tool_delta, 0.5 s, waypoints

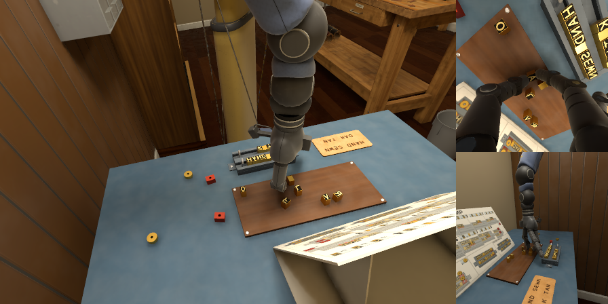R 94 486 408, 0 100 1, 43 -1 90, 64, tips 0 -16 176, 15 16 178, -15 125 156. Base. Camera 528, -7 68 73, 100 10 0

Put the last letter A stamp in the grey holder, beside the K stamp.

R499461502500500534485t500507497i500488495m500501499 B500500500
